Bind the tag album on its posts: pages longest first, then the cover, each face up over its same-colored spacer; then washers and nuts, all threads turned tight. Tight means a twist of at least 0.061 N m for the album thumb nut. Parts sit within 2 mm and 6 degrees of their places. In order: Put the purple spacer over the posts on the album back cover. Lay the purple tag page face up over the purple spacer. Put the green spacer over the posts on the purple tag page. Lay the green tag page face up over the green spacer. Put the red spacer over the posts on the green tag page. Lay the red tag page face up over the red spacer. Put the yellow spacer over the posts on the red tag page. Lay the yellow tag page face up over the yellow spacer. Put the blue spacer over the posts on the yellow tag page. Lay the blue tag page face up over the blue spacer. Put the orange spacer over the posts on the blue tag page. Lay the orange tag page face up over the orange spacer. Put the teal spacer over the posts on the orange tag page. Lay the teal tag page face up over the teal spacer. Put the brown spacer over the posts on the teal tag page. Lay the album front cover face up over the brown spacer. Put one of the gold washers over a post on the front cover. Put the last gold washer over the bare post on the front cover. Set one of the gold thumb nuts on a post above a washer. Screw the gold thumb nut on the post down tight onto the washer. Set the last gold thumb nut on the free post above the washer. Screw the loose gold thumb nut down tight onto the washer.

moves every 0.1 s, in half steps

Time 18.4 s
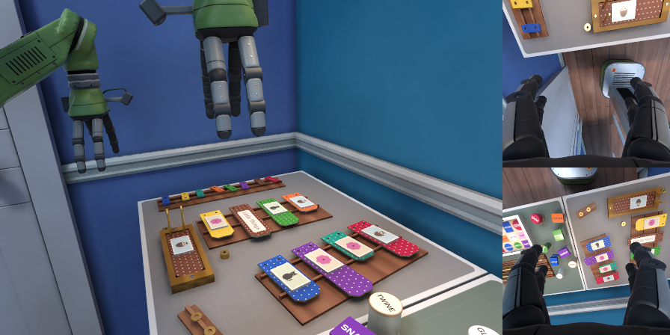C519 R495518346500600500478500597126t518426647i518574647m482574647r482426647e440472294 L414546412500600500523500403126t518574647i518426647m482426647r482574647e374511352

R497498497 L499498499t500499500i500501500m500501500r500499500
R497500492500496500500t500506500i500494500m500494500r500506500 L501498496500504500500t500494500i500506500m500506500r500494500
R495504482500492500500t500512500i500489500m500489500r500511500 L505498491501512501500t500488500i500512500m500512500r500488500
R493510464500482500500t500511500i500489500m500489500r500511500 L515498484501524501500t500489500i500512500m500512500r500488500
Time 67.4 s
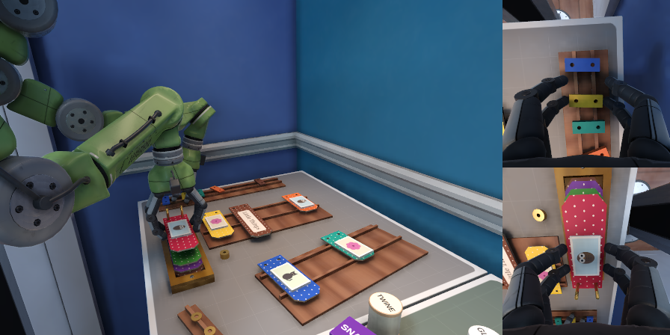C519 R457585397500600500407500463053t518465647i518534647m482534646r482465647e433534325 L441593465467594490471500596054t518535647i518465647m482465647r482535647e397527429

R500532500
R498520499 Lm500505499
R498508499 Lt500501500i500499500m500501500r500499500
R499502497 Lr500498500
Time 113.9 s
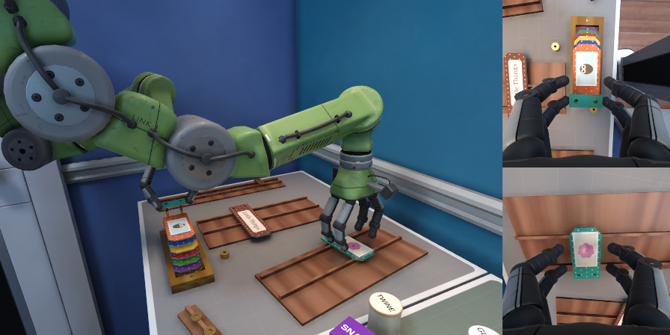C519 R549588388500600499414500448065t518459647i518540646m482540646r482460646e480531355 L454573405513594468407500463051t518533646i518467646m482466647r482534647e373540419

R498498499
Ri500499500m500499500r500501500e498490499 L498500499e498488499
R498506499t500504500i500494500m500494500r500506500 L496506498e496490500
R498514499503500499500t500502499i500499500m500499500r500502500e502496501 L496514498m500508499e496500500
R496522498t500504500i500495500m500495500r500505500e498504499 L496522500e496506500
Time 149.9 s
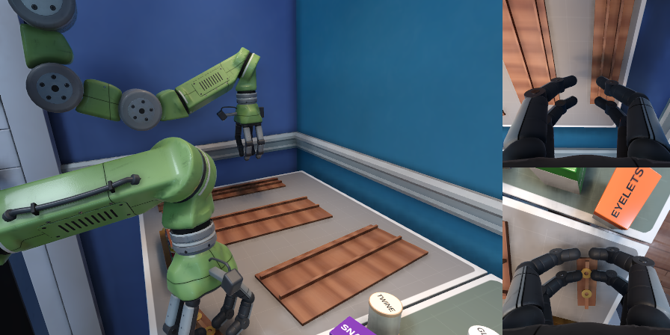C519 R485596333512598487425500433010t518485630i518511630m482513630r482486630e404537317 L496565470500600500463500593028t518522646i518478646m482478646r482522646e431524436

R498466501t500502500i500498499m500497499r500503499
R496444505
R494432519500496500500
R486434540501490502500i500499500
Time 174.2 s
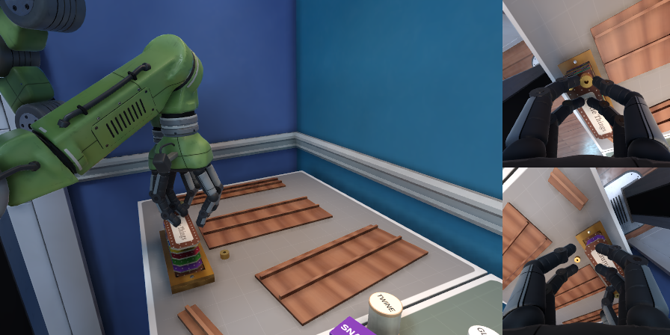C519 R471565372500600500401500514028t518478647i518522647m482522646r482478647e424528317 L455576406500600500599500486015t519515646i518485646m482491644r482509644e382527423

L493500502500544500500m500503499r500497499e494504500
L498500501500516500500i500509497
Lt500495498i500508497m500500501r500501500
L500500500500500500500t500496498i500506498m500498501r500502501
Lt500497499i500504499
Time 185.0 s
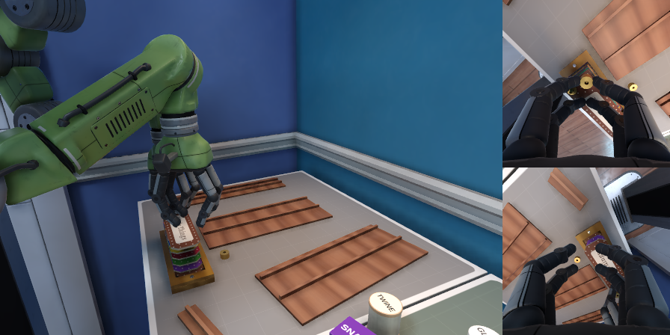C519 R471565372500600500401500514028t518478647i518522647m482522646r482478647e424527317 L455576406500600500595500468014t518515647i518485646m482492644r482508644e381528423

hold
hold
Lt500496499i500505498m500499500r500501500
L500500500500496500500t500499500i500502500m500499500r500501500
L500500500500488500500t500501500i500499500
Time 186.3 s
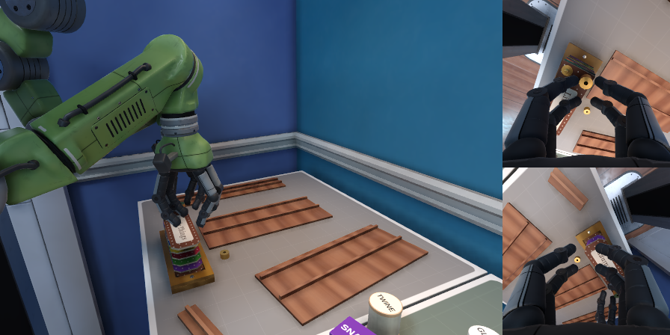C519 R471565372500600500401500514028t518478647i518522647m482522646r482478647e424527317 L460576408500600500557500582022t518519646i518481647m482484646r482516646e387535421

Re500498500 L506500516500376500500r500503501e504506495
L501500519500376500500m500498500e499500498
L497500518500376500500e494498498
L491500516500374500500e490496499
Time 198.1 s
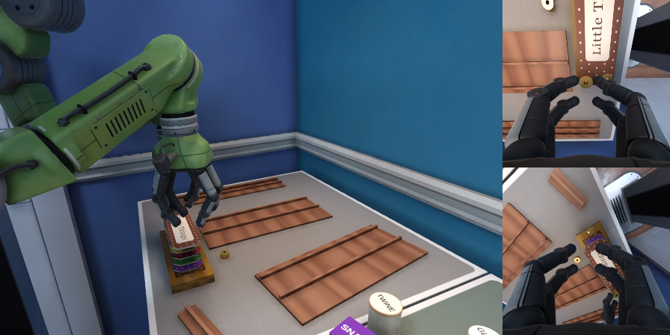C519 R471565372500600500401500514028t518478647i518522647m482522646r482478647e424527317 L454577415500600500409500458022t519519646i518481647m482481646r482518646e381538421

hold
L500500500500496500500
hold
hold
L498500499500502500500t500497500i500503500m500502500r500498500
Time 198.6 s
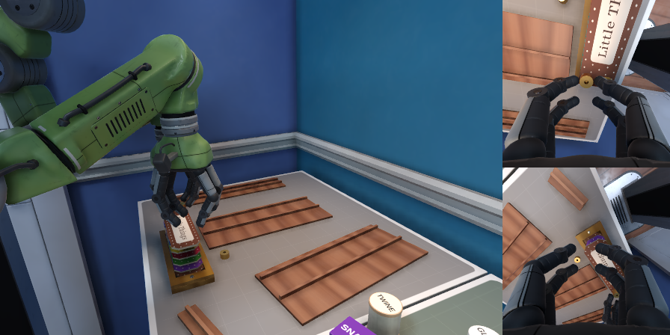C519 R471565372500600500401500514028t518478647i518522647m482522646r482478647e424527317 L454577414500600500414500448022t519519646i518481647m482481646r482518646e381538421

L498500499500504500500t500498500i500503499
L500500500500512500500t500494498i500509497m500508498r500492498
L504498501500526500500t500497500i500501500m500503500r500497500
L510498503500562500500t500496499i500506499m500504499r500496499
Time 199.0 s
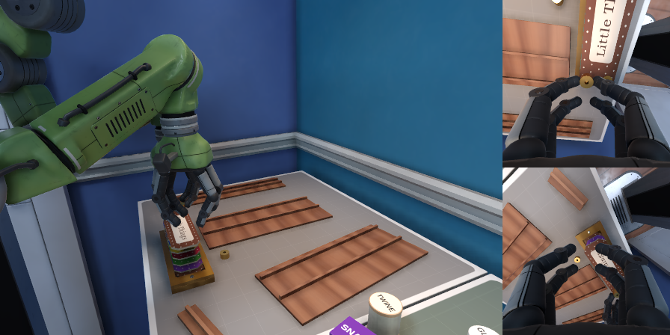C519 R471565372500600500401500514028t518478647i518522647m482522646r482478647e424527317 L454577415500600500408500461016t519516646i518484646m482486646r482513645e382537421

L515500504500600500500t500492497i500513495m500509496r500491496
L518500501500620500500t500488494i500520491m500515493r500485493
L520500497500624500500t500489495i500518492m500512495r500488495
L519498493500626500500t500488495e510478501
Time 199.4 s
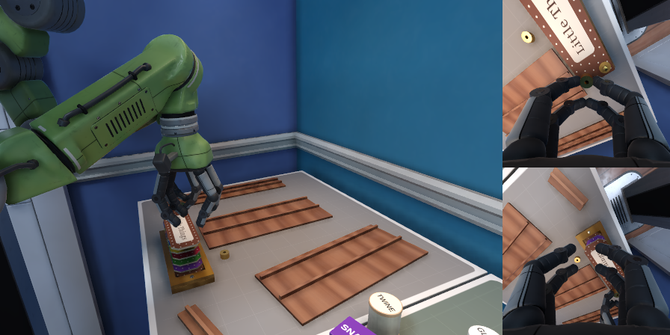C519 R471565372500600500401500514028t518478647i518522647m482522646r482478647e424527317 L458577415500600500405499532013t519515646i518485646m482494642r482506642e384535420

Re500506500 L515498490500626500500i500517493e508478500
L513498485500626500500
L509500482498624499500t499489496m500506498r500494498
L506498481498624499500i500516494
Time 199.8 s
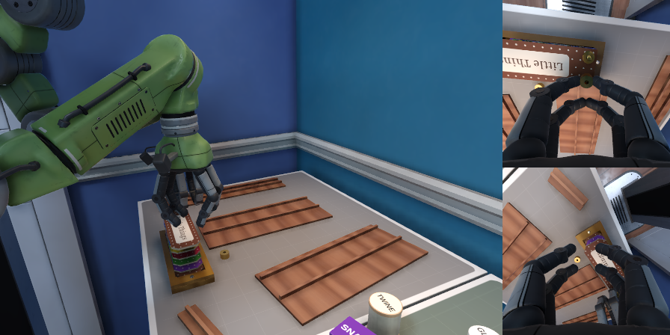C519 R471565372500600500401500514028t518478647i518522647m482522646r482478647e424528317 L461577412500600500465500594013t519515646i518485646m482494643r482506643e386531421

L499500481500624500500t500490496i500515494m500505498r500495498
L495498480500626500500m500504498r500496498
L493498481500626500500t500492497i500513495m500503499r500497499
L488500484500626500500i500512495m500502499r500498499
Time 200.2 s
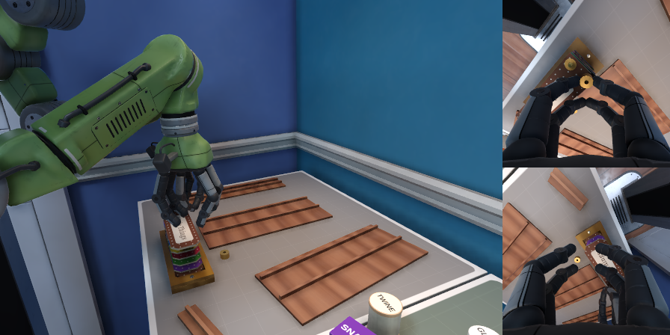C519 R471565372500600500401500514028t518478647i518522647m482522646r482478647e424528317 L460577408500600500551500586014t519515646i518485646m482494643r482506643e386527422

L485500485498626499500i500511496m500501499r500499499e488496507
L482500491498624499500t500493498m500501500r500499500e486506506
L481500494500624500500i500510497m500501500r500499500e486510506
Re500498500 L480500498500618500500e486510506
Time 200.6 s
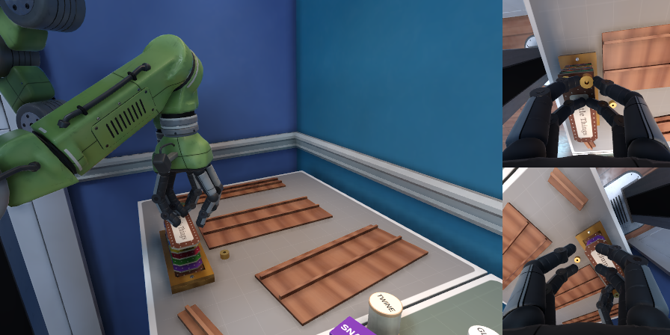C519 R471565372500600500401500514028t518478647i518522647m482522646r482478647e424528317 L457577406500600500599500515014t518515646i518485646m482493644r482507644e383527423

L483500501500604500500m500501500r500499500e486504504
L489500501500564500500t500494498i500508497m500499500r500501500e491502502
L496500501500526500500t500496499i500507498m500498501r500502501
Lt500499499i500502499m500493502r500507502
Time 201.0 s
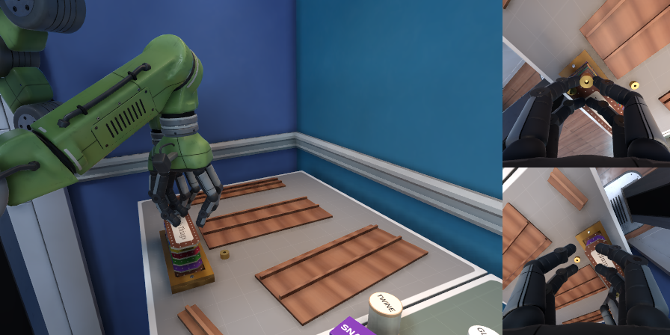C519 R471565372500600500401500514028t518478647i518522647m482522646r482478647e424528317 L455577406500600500594500466014t519515647i518485646m482492644r482508644e381528423

Lt500498499i500503499m500495502r500506502
Li500502500m500497501r500503501
L500500500500496500500t500499500i500501500m500502499r500498499
L501500498500492500500t500500501i500499500m500503499r500496499
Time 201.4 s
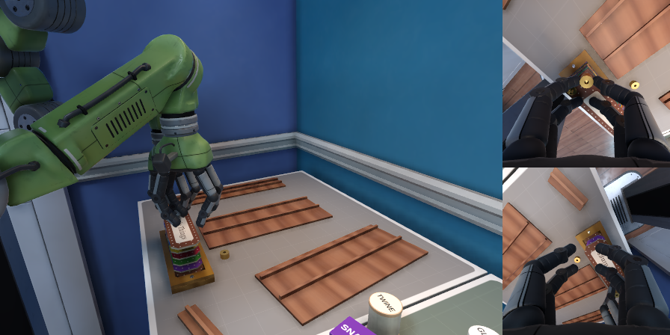C519 R471565372500600500401500514028t518478647i518522647m482522646r482478647e424528317 L455577406500600500594500466016t519516647i518484647m482488645r482512645e381528423

L502500499500478500500t500501500m500502499r500498499
L506500500500460500500t500502500i500498500m500500499r500500499
L511500499500424500500t500503500i500498500m500498500r500502500
L516500501500394500500i500497500r500503500
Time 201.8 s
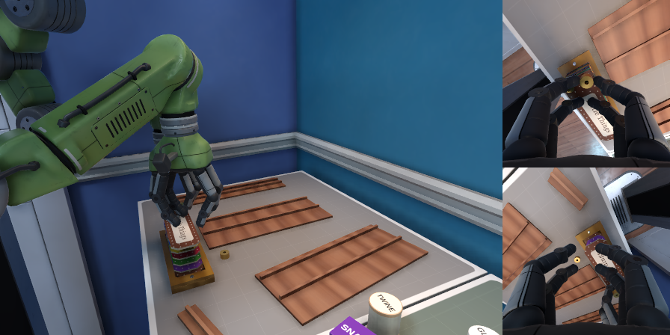C519 R471565372500600500401500514028t518478647i518522647m482522646r482478647e424528317 L456577406500600500600500496020t519518647i518483647m482489644r482511644e383530423

L518500503500378500500m500498500r500502500
L517500507500376500500m500498500r500502500
L513500512500376500500
L510500515500376500500m500498500r500502500
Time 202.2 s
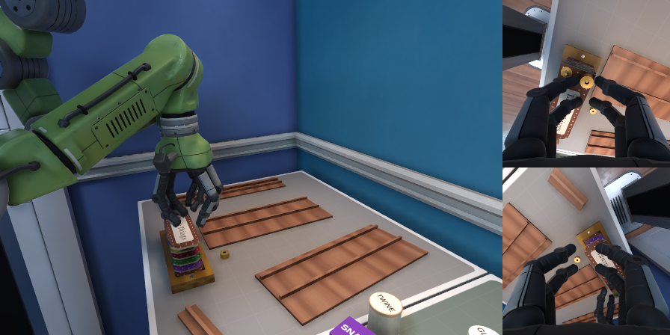C519 R471565372500600500401500514028t518478647i518522647m482522646r482478647e424528317 L460577408500600500559500581023t519519647i518481646m482487644r482513644e387536421

L508500517500374500500
L505500518500374500500i500500501m500498501r500502501e506504495
L501500519500376500500i500501501e497494497
L495500517500376500500i500501500e492494498
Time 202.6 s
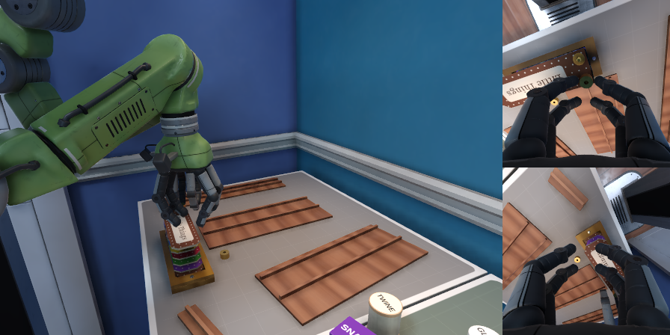C519 R472565372500600500401500514028t518478647i518522647m482522646r482478647e424527317 L461577411500600500485500599022t519519647i518481647m482485645r482515645e388536421

L491500516500382500500e490502499
L490500514500396500500e490500499
L493498508502434501500i500499500
hold
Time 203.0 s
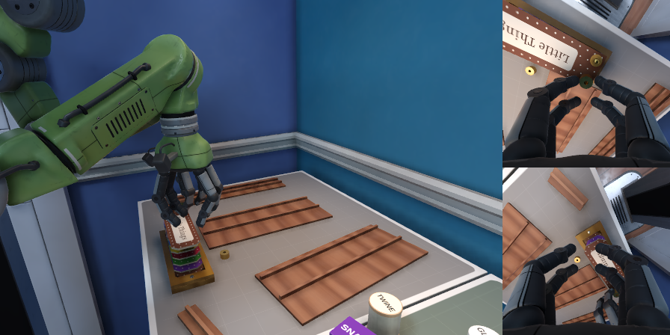C519 R471565372500600500401500514028t518478647i518522647m482522646r482478647e424527317 L459577414500600500425500566022t519519647i518482647m482485645r482515645e386536420

hold
Lm500499500r500501500
Lt500496499i500503500m500500501r500500501
L498500499501502498500i500503499
L501500498501508498500t500492497i500509497m500507498r500493498
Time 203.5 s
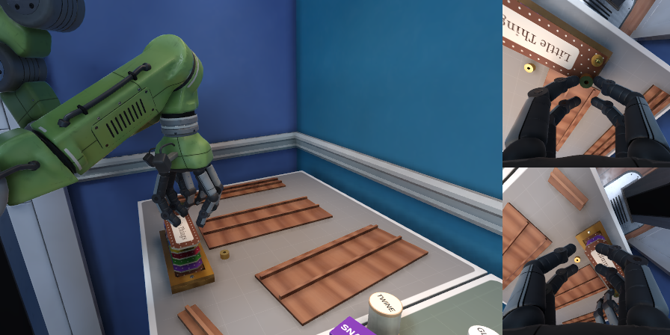C519 R471565372500600500401500514028t518478647i518522647m482522646r482478647e424527317 L459577414500600501424500565018t519517647i518482647m482484646r482516646e386536420

L503500497500526500500t500499500i500501500m500499500r500501500
L506500495500548500500t500495498i500508498m500506498r500494498
L507500490500580500500t500490497i500515495m500511496r500489496
L506500485500606500500t500486495i500520492m500517493r500484493
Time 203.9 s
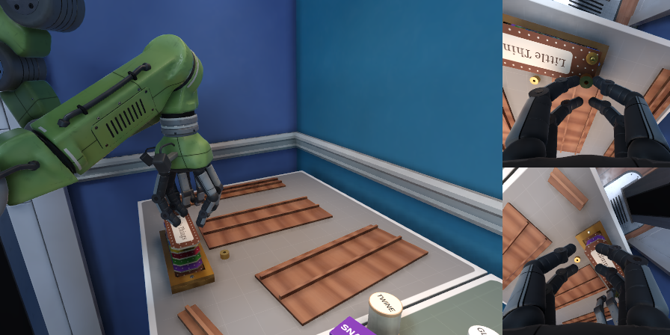C519 R471565372500600500401500514028t518478647i518522647m482522646r482478647e424527317 L460577413500600500449500586016t519516646i518484646m482490644r482509644e387535421

L504500480500622500500t500487495
L500500479500624500500m500509497r500491497
L497500480500626500500t500489496i500516494m500506498r500494498
L493500481500624500500t500490497i500513495m500504499r500496499
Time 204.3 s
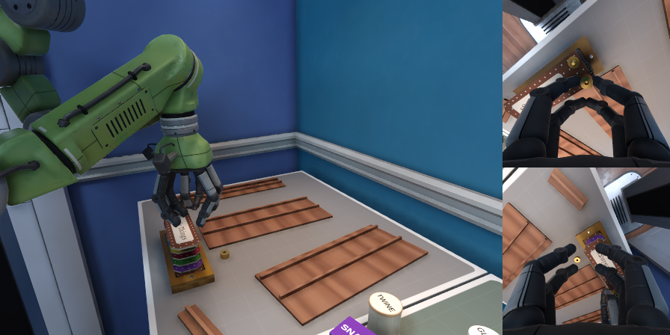C519 R471565372500600500401500514028t518478647i518522647m482522646r482478647e424527317 L461577409500600500534500594014t519515646i518485646m482494643r482506643e387532421

L488500484500624500500t499492497i500511496m500502499r500498499
L485500487500620500500t499493498i500509497m500500499r500499500e483474508
L486500492500594500500t499495498i500506498m500498501r500502501e486482504
L489500495500560500500t500496498i500505498m500497501r500503501e491498504
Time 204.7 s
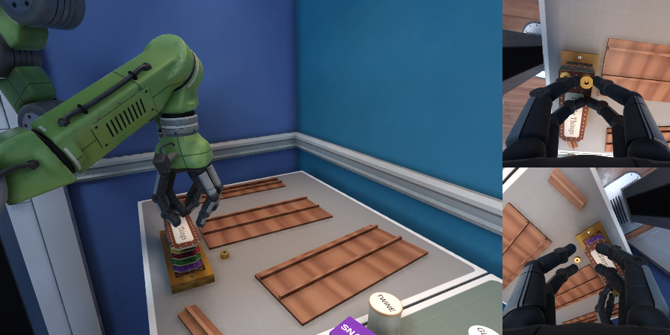C519 R471565372500600500401500514028t518478647i518522647m482522646r482478647e424527317 L458577406500600500591500541014t519515647i518485646m482493644r482507644e384527423

L494500498500530500500t500497498i500503499m500496501r500504501
Lt500497499m500496501r500504501
Lt499496499i500504499m500499501r500501501
hold
